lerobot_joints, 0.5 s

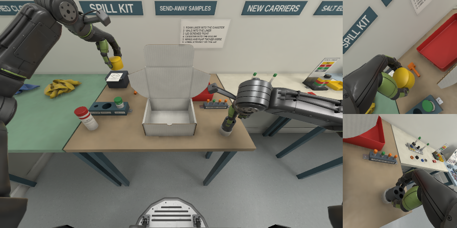R joints 91 56 -82 131 60 -107 103, 422 -245 905, -1 -1 -100, 81 -58 0, 35, tips 15 21 125, 24 70 125, 6 70 126, -10 41 63, -21 39 57. L joints 97 42 -64 79 70 -82 24, 619 246 1068, 10 -2 -99, -98 16 -10, 50, tips 15 -14 124, 24 -79 125, 5 -78 125, -10 -43 56, -22 -42 51. Torso joints 306. Base. Head 0 46. Camera 103 0 1275, 69 0 -72, 0 -100 0
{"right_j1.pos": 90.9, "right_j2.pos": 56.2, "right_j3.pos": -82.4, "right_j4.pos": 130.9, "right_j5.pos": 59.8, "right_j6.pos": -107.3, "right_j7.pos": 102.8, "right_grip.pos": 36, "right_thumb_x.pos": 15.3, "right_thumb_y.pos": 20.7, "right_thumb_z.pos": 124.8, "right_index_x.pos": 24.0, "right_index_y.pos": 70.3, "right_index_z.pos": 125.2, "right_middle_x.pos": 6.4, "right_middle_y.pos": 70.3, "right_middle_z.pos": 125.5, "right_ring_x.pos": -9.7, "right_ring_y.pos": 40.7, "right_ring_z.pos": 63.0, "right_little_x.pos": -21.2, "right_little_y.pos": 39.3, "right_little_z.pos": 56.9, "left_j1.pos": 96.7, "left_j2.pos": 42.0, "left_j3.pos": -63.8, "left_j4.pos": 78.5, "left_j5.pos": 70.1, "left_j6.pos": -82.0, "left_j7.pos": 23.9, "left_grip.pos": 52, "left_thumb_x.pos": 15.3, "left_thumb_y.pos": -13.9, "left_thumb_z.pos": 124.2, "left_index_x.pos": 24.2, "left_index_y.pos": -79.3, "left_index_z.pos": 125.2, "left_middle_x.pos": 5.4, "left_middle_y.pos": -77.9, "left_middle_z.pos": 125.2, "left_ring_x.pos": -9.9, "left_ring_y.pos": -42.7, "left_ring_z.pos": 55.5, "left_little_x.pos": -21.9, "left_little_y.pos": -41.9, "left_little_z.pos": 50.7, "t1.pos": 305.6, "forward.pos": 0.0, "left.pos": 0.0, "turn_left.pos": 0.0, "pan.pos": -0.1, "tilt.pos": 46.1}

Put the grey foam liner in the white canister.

{"right_j1.pos": 89.7, "right_j2.pos": 56.3, "right_j3.pos": -83.0, "right_j4.pos": 130.9, "right_j5.pos": 58.3, "right_j6.pos": -106.6, "right_j7.pos": 103.1, "right_grip.pos": 33, "right_thumb_x.pos": 15.4, "right_thumb_y.pos": 23.3, "right_thumb_z.pos": 124.4, "right_index_x.pos": 23.9, "right_index_y.pos": 69.6, "right_index_z.pos": 125.1, "right_middle_x.pos": 6.4, "right_middle_y.pos": 68.5, "right_middle_z.pos": 125.1, "right_ring_x.pos": -9.7, "right_ring_y.pos": 40.7, "right_ring_z.pos": 63.9, "right_little_x.pos": -21.0, "right_little_y.pos": 39.4, "right_little_z.pos": 57.5, "left_j1.pos": 96.8, "left_j2.pos": 42.0, "left_j3.pos": -63.8, "left_j4.pos": 78.5, "left_j5.pos": 70.1, "left_j6.pos": -82.0, "left_j7.pos": 23.9, "left_grip.pos": 36, "left_thumb_x.pos": 16.2, "left_thumb_y.pos": -30.9, "left_thumb_z.pos": 121.9, "left_index_x.pos": 22.7, "left_index_y.pos": -70.5, "left_index_z.pos": 124.2, "left_middle_x.pos": 5.2, "left_middle_y.pos": -69.0, "left_middle_z.pos": 123.2, "left_ring_x.pos": -10.1, "left_ring_y.pos": -42.5, "left_ring_z.pos": 55.7, "left_little_x.pos": -21.4, "left_little_y.pos": -41.5, "left_little_z.pos": 51.1, "t1.pos": 305.6, "forward.pos": 0.0, "left.pos": 0.0, "turn_left.pos": 0.0, "pan.pos": -0.1, "tilt.pos": 46.1}
